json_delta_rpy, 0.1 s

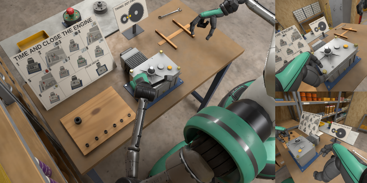R 427 -250 1107, -25 52 -82, 91 42 -1, 57, tips 15 11 124, 24 82 125, 6 83 126, -10 40 66, -22 39 59. L 394 95 1029, -5 -29 -95, -97 25 -3, 12, tips 15 -27 124, 15 -66 126, 6 -43 71, -10 -39 65, -21 -39 59. Base. Camera 5 471 1926, 39 -32 -87, -63 -78 0

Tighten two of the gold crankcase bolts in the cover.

{"left": {"position": {"x": 0.2, "y": 0.0, "z": 6.1}}}
